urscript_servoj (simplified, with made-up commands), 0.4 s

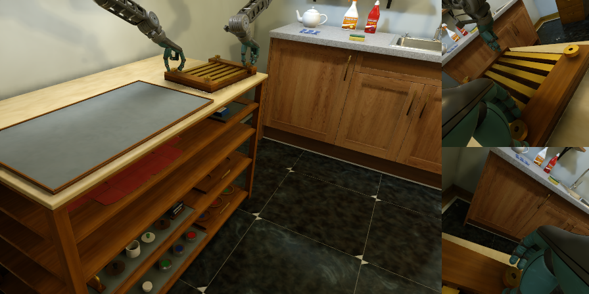R joints 35 39 -124 120 20 -107 -163, 87 -239 884, 2 -1 -100, 11 -99 1, 38, tips 15 20 124, 24 73 125, 6 73 125, -10 40 66. L joints 9 60 -75 117 58 -33 -52, 164 140 885, -2 0 -100, 14 99 0, 38, tips 16 -20 125, 24 -73 125, 6 -73 125, -10 -40 66. Torso joints 581. Base. Camera -1090 826 1295, 68 -53 -50, -59 -80 5
right: servoj([0.6038, 0.6847, -2.1729, 2.0904, 0.3553, -1.8615, -2.8497])
right: rq_move(154)
right: set_thumb([0.015, 0.020, 0.124])
right: set_index([0.024, 0.073, 0.125])
right: set_middle([0.006, 0.073, 0.125])
right: set_ring([-0.010, 0.040, 0.066])
left: servoj([0.1634, 1.0441, -1.3070, 2.0448, 1.0178, -0.5844, -0.8998])
left: rq_move(154)
left: set_thumb([0.016, -0.020, 0.125])
left: set_index([0.024, -0.073, 0.125])
left: set_middle([0.006, -0.073, 0.125])
left: set_ring([-0.010, -0.040, 0.066])
set_torso([0.581])
set_base([0.000, 0.000, 0.0000])

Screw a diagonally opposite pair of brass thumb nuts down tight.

right: servoj([0.6050, 0.6873, -2.1714, 2.0916, 0.3599, -1.8578, -2.8524])
right: rq_move(175)
right: set_thumb([0.015, 0.024, 0.124])
right: set_index([0.024, 0.068, 0.125])
right: set_middle([0.006, 0.068, 0.125])
left: servoj([0.1637, 1.0436, -1.3089, 2.0452, 1.0171, -0.5827, -0.9055])
left: rq_move(179)
left: set_thumb([0.015, -0.026, 0.124])
left: set_index([0.024, -0.069, 0.125])
left: set_middle([0.006, -0.068, 0.125])
left: set_ring([-0.010, -0.040, 0.065])
set_base([0.000, 0.000, 0.0003])
